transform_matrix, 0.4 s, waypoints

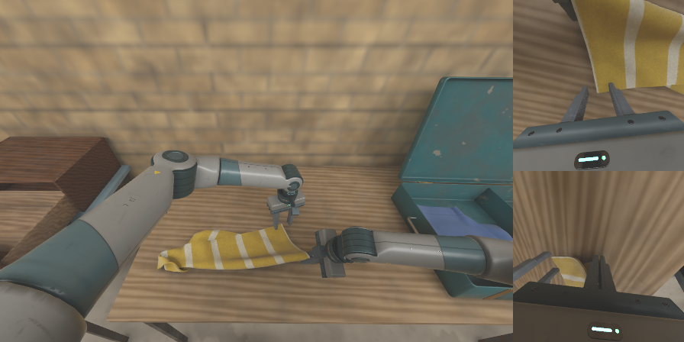R 438 -172 32, 25 31 -92, -97 0 -26, 3. L 583 -107 34, 0 0 -100, -31 95 0, 50. Base. Head 0 42. Camera 140 -2 725, 74 0 -67, 0 -100 0
right matrix: 0.085 -0.965 0.248 0.438 -0.950 -0.004 0.312 -0.172 -0.300 -0.262 -0.917 0.032; gripper: 0.003
left matrix: -0.951 -0.308 -0.005 0.583 -0.308 0.951 -0.001 -0.107 0.005 0.000 -1.000 0.034; gripper: 0.050
base: 0.000 0.000 0.000
head: 0.000 0.732

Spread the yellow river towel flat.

right matrix: 0.086 -0.964 0.250 0.438 -0.950 -0.003 0.313 -0.172 -0.301 -0.264 -0.916 0.032; gripper: 0.000
left matrix: -0.951 -0.308 -0.003 0.583 -0.308 0.951 -0.002 -0.107 0.004 -0.001 -1.000 0.032
head: 0.001 0.734
